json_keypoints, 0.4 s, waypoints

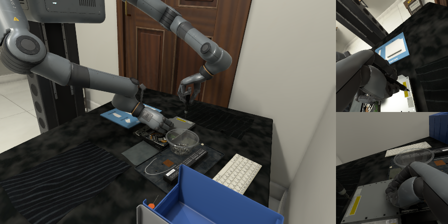R 471 158 533, 25 74 -63, 95 -32 1, 0, tips 17 42 122, 24 54 125, 6 44 71, -13 41 63. L 482 276 621, 0 -5 -100, 95 30 -2, 8, tips 17 -34 123, 24 -58 124, 6 -59 124, -14 -43 56. Base. Camera 883 -468 960, -50 74 -44, 81 59 7
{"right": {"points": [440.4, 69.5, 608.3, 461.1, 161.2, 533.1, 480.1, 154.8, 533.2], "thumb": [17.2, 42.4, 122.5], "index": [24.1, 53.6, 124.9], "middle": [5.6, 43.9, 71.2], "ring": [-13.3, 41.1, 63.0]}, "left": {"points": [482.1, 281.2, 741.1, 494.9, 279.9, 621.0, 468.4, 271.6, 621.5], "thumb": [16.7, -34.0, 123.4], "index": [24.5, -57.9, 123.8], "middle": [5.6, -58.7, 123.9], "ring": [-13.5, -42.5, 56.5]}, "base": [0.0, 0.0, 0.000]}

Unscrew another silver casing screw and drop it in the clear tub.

{"right": {"points": [440.9, 68.7, 606.9, 461.5, 161.0, 532.4, 480.6, 154.6, 532.5], "thumb": [16.2, 43.5, 122.3], "index": [24.1, 51.6, 124.9], "middle": [5.6, 43.9, 71.6], "ring": [-13.1, 40.1, 63.8]}, "left": {"points": [481.4, 281.3, 739.6, 490.5, 279.3, 619.5, 471.8, 272.3, 619.9], "thumb": [22.3, -69.9, 105.4], "index": [23.5, -39.7, 115.7], "middle": [5.6, -39.7, 113.3], "ring": [-13.4, -42.4, 56.6]}, "base": [0.0, 0.2, 0.000]}
